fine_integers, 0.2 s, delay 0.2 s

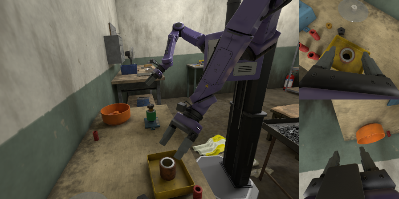R 533 -166 1002, 73 13 -67, -17 99 0, 58. L 447 463 914, 61 36 -71, 50 -86 0, 74. Camera 494 865 1246, 3 -94 -34, -100 -1 -7
53274,-16614,100182,-1992,22988,869,5795,44673,46314,91413,-26364,-7142,-10972,7373

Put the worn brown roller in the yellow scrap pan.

53265,-16610,100201,-1996,22989,865,5795,43640,45820,95191,-26329,-7170,-10932,7373
